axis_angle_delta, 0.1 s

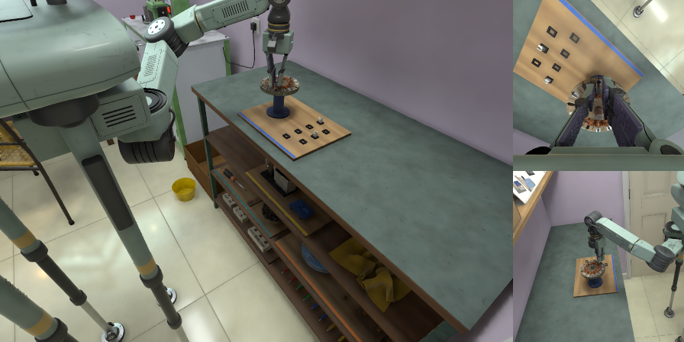R 684 57 167, 0 0 -100, -58 81 0, 12. Base. Camera 103 -601 545, 45 59 -67, 80 -60 0

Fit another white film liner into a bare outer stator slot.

position: 0.0 0.0 -0.6; gripper: 0.9
base: 0.0 0.0 0.0
